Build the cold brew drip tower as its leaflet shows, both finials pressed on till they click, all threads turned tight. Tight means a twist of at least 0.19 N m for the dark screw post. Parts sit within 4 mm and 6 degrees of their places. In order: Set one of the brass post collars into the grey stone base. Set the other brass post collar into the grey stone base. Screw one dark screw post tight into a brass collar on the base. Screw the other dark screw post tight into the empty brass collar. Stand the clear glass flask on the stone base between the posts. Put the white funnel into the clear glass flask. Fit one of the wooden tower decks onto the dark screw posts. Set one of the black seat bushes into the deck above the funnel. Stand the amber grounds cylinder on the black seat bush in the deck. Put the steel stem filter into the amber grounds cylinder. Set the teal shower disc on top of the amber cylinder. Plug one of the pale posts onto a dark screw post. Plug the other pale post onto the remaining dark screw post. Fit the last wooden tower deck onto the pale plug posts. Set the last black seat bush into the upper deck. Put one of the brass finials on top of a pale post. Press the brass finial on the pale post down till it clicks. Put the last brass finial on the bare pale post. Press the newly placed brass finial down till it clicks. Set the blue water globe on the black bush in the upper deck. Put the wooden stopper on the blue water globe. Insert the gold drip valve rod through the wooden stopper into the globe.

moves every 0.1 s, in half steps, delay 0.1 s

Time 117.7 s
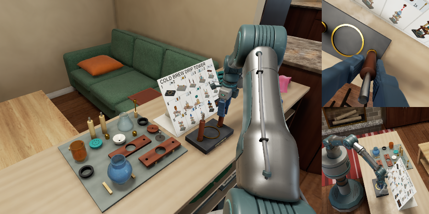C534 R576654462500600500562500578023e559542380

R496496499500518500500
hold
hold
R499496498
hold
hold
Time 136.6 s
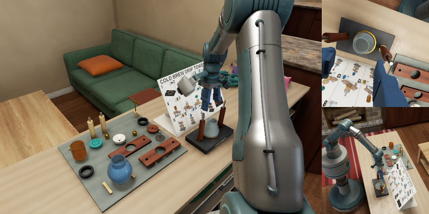C534 R545631441500600499428499431074e543515361

R369522478500490500500
R370538480500490500500
R371546478501488502500
R371548478501488502500
R373546477501488502500
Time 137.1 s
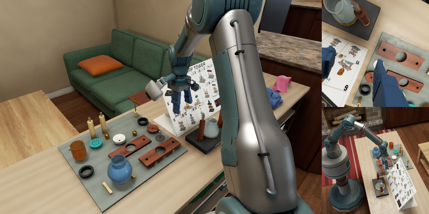C534 R513636437501600499434500425074e527516360

R374548479501488502500
R374548479501488502500
R372548479501490502500
R372548479501490502500
R374548479501490502500
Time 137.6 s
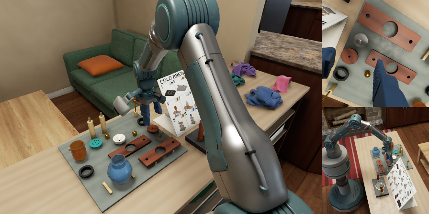C534 R480648433501600499442500418074e510525363

R378550480501492502500
R385548482501494502500
R403544484501496502500
R425540488
R458536492
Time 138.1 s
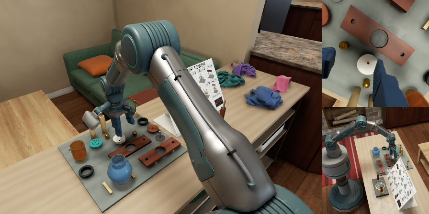C534 R450661429501600499448500415074e492539364

R484534497
R500520500
hold
hold
hold
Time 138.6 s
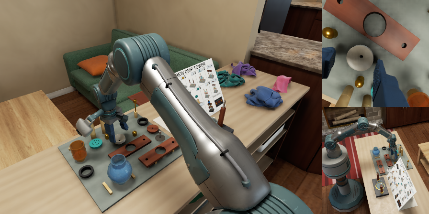C534 R444668428500600500448500415074e488545365

hold
hold
R504498499
hold
R504498499
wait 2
R504512501502498499500
R505528503
R504536501
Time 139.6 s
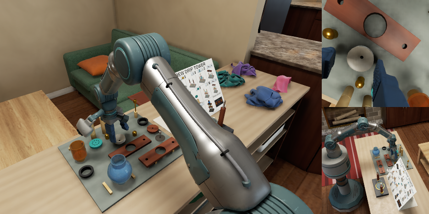C534 R445669428500600500448500414074e488545366

R503528501501500502478
R503514501
R504504501
R503498503
R503498501500500500496
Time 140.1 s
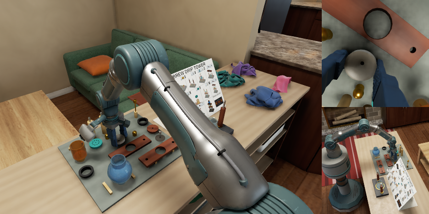C534 R445676429500600500449500414054e487549368

hold
hold
hold
R510478499
R523460499
R554448504500498500500
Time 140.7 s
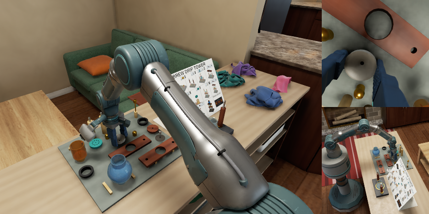C534 R446675429500600500449500414054e488549367

R586452507500494500500
R609452512500492500500
R617448512500490500500
R619446511499488498500
R619444511499486498500
